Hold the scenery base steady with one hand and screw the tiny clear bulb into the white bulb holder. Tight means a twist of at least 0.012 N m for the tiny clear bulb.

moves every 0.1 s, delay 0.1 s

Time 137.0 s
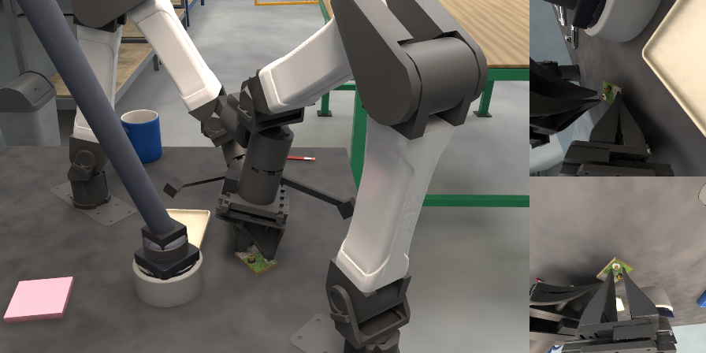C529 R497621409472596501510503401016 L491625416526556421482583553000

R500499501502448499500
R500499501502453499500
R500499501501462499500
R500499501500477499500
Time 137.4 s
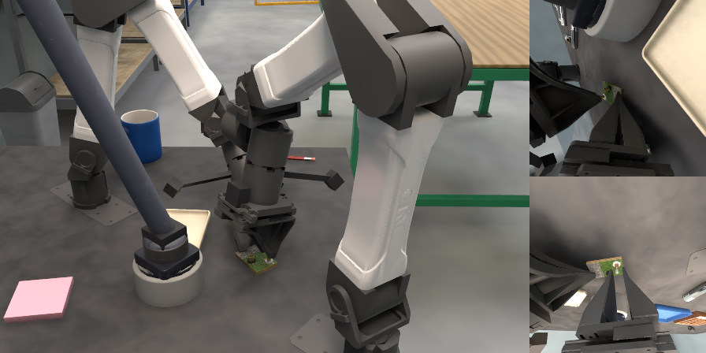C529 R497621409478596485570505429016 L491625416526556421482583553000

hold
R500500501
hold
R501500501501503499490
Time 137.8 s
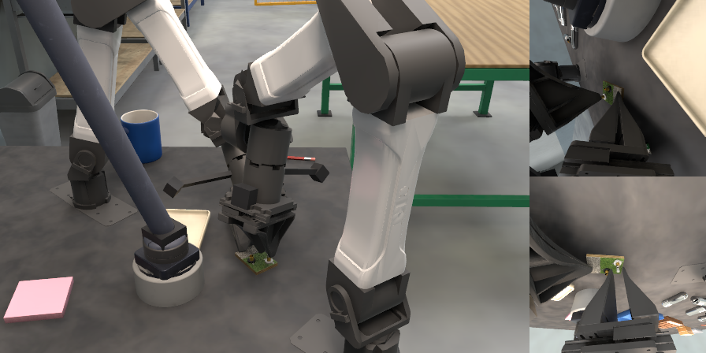C529 R497621409480596482579505439016 L491625416526556421482583553000

R501500501500514500500
R501500501499527501500
R501500501499540501497
R501500500499549501500
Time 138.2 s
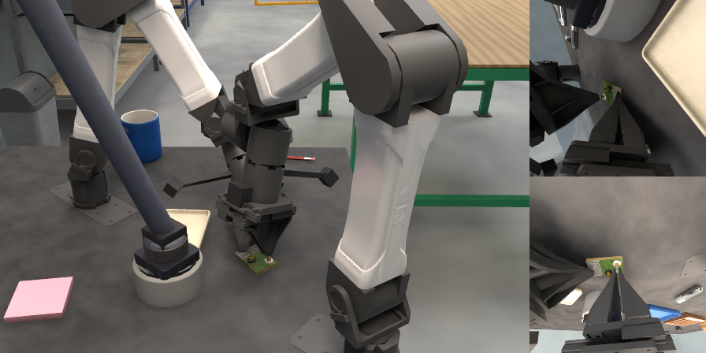C529 R497621409475596489555504417004 L491625416527556421482583553000

R501501500499554501500
R502501499498555501507
R503501499498555501500
R503502498498554501500
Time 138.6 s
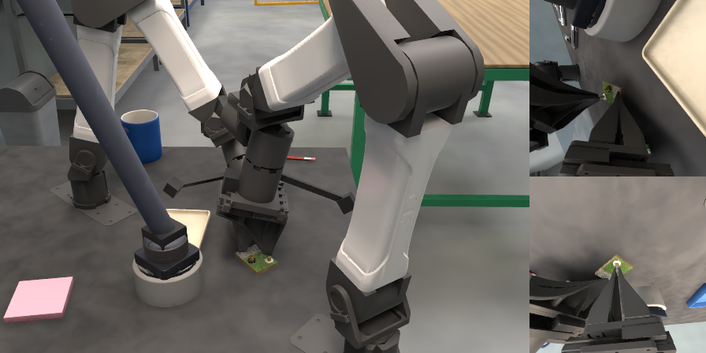C529 R496621409470595508483503402004 L491625416527556421482583553000

R503502498497554501500
R503502497497554501500
R503503496496554500500
R503503496496554501500
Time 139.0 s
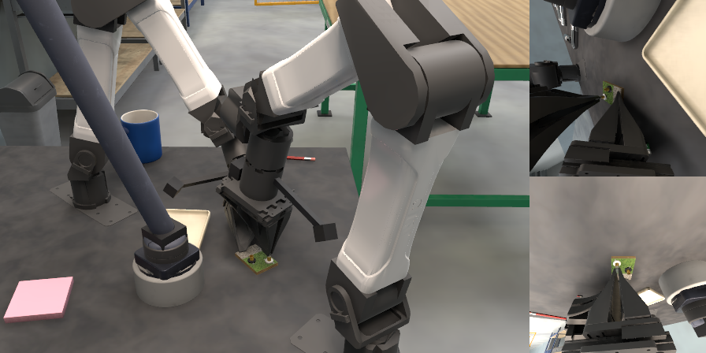C529 R496621410480595525420499440004 L491625416527556421482583553000

R503503495496554501500
R502503494496554501500
R502503494496553501500
R501503494495553501500
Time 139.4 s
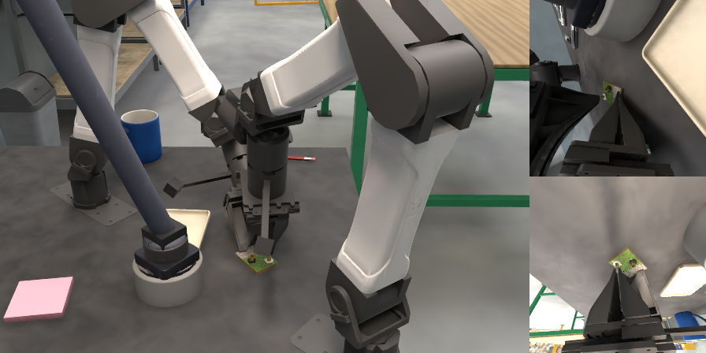C529 R497621410499595531401495511004 L491625416527556421482583553000

R501503494495546501500
R500502494496537501500
R500502493497522501500
hold
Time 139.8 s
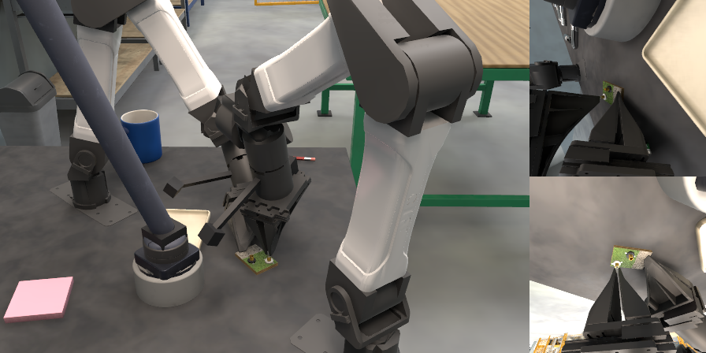C529 R497621410513596526420494560004 L491625416527556421482583553000

R499502494
hold
R499502494497498500512
R499502494497486499500
R500502494498472499500
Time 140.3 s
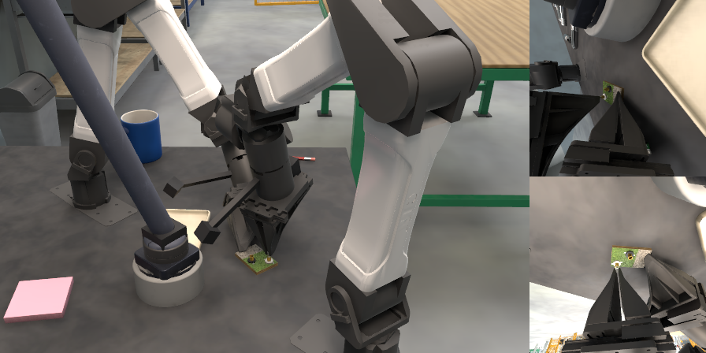C529 R497621410512596526419494559014 L491625416527556421482583553000

R500502496499459499500
R500501498500451499500
R499500500501446499500
R500499501502445499500
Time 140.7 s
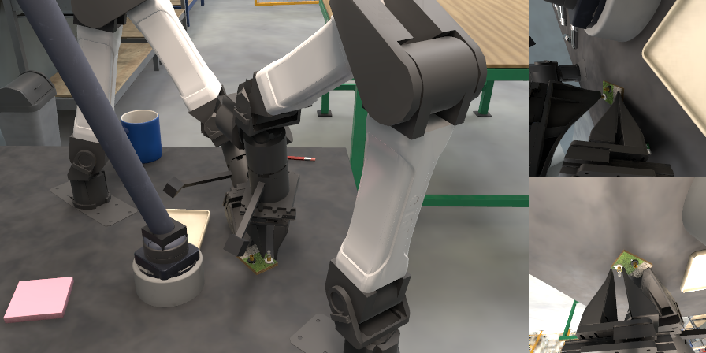C529 R497622409498596528400497505016 L491625416527556421482583553000

R500500500502446499500
R500500499502446499500
R500500499502445499500
R500499499502446499500
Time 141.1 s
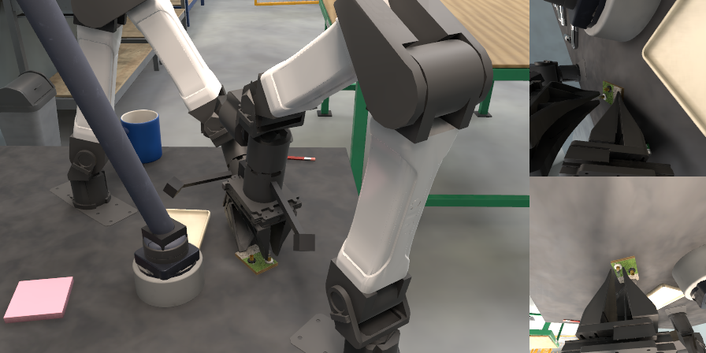C529 R497622409480595523425500434016 L491625416527556421482583553000

R500499499502446498500
R499498500501447498500
R500498501501447498500
R500499501501446499500
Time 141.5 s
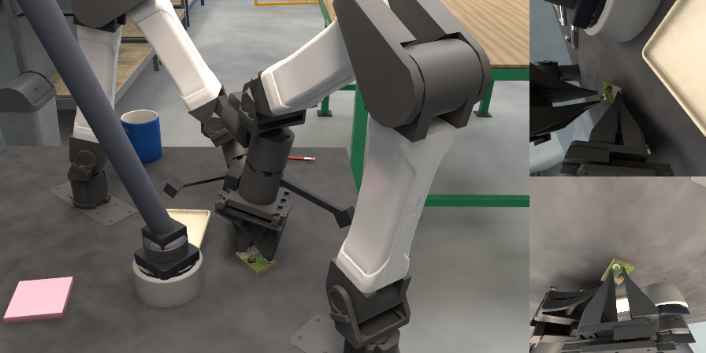C529 R497621409472596506490503401016 L491625416527556421482583553000

R500500500502446499500
R499500500502447498500
R500499500501453498500
R500499501501463499500
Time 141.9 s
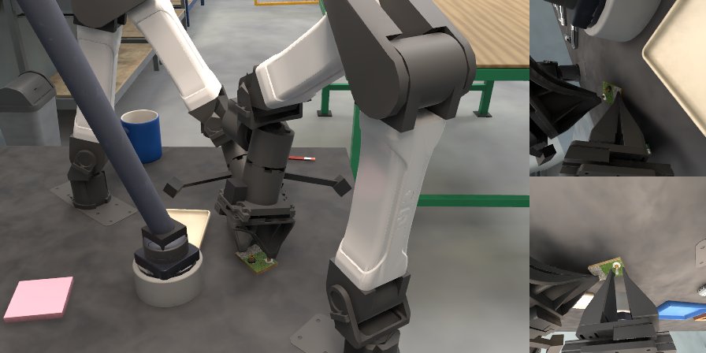C529 R497621409476596488560505420016 L491625416527556421482583553000

R499499501501478500500
R499500501
R499500501500498499500
hold
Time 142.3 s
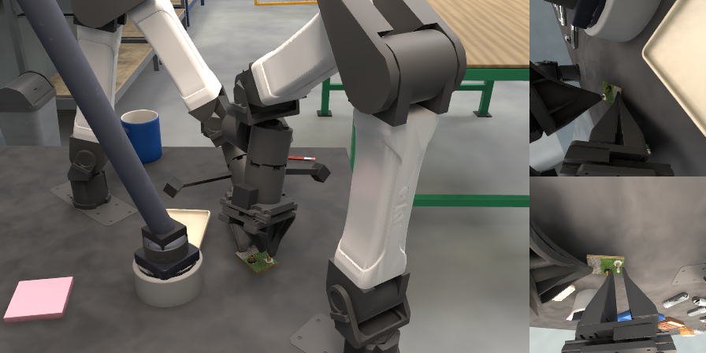C529 R497621409480596483579505439016 L491625416527556421482583553000

hold
R500500501500513500490
R501500501499528501500
R501500500499542501500
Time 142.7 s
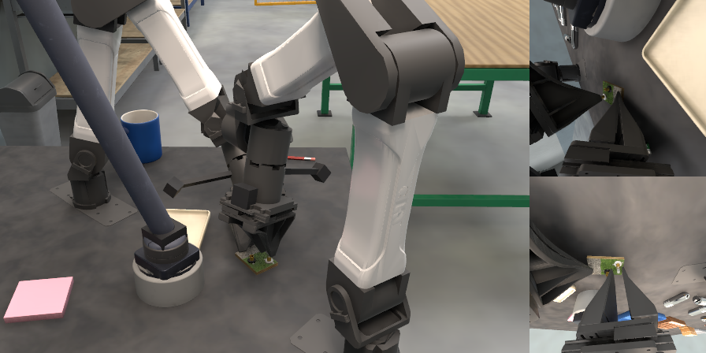C529 R497621409479596484571504430004 L491625416527556421482583553000

R500501500499549502497
R501501500498554502500
R500501499498554502500
R500501499498554501508
